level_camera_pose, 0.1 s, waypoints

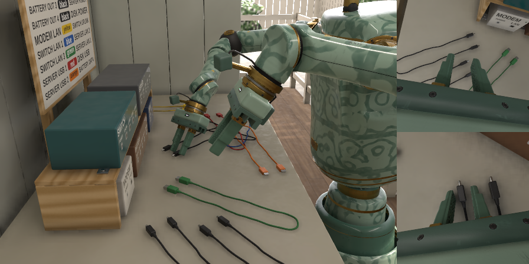R -71 488 1030, -39 81 -43, -74 0 68, 28. L 28 283 619, -57 82 -1, -1 1 100, 30. Base. Camera 1324, -1 39 92, 100 2 0
R482622507461581457426500568028 L507571405443582499499501600030 B500500500

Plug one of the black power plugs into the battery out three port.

R482623507461582457426501568000 L507571405443582499499500600030
